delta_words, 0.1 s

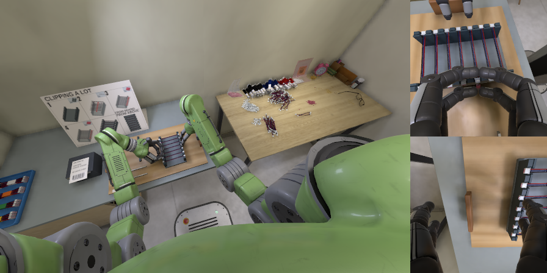R -52 643 393, 0 100 0, -95 0 -32, 126, tips 18 -79 144, 18 79 144, -18 78 144, -18 -79 144. L -231 670 312, 63 77 10, 16 0 -99, 0, tips 18 7 130, 18 -6 130, -18 -9 132, -18 8 131. Base. Camera 730, 0 85 53, 100 0 0

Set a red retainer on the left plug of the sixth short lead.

R right 0t500500500i500500500m500500500r500500500 L right 0t500498499i500503498m500505497r500496498 B500500500
